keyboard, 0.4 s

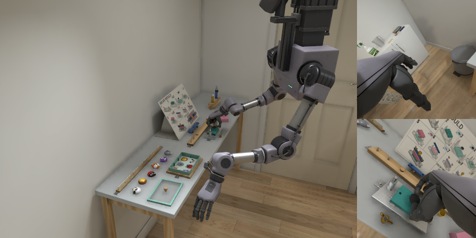R 232 998 1946, -3 100 1, -94 -3 34, 14, tips 16 24 109, 22 61 110, 5 45 63, -12 42 56, -28 39 51. L 97 931 1042, -1 100 0, 66 1 75, 96, tips 15 12 123, 26 -105 124, 5 -106 125, -16 -106 122, -40 -102 103. Base. Camera 1048, -1 43 90, 100 2 0

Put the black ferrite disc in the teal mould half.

R> d1 f8 w1 x14
